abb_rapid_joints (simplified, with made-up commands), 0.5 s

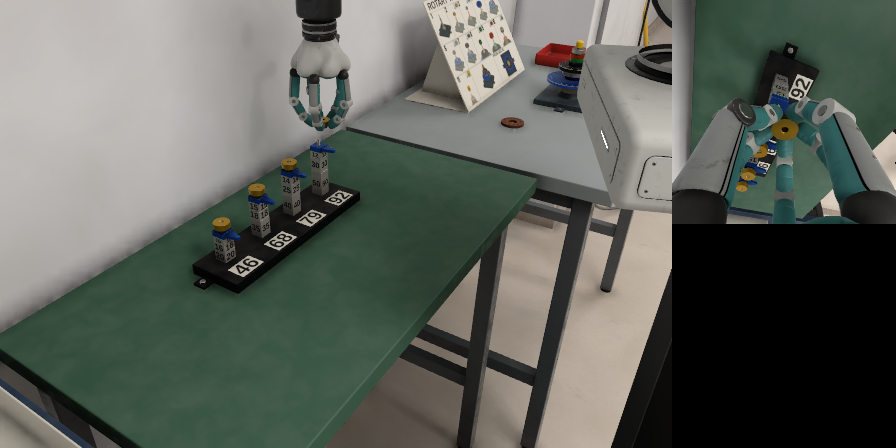R joints 27 45 93 -2 42 -151, 563 -281 174, 0 0 -100, -58 81 0, 22, tips 0 -16 147, 17 -5 147, 12 17 146, -12 17 147, -18 -6 146. Torso joints 870. Base. Camera 295 741 599, 20 -83 -53, -97 -22 -2
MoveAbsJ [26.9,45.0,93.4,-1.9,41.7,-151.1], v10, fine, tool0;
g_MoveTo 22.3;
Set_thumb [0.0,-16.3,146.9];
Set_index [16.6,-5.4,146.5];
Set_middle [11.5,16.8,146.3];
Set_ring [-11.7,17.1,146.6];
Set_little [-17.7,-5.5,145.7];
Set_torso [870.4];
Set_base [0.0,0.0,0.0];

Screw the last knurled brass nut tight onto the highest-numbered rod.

MoveAbsJ [26.3,46.3,92.3,-1.6,41.0,-160.3], v30, fine, tool0;
g_MoveTo 7.3;
Set_thumb [0.0,-5.3,140.9];
Set_index [2.6,1.6,138.5];
Set_middle [3.5,2.8,138.3];
Set_ring [-2.7,3.1,138.6];
Set_little [-5.7,0.5,138.7];
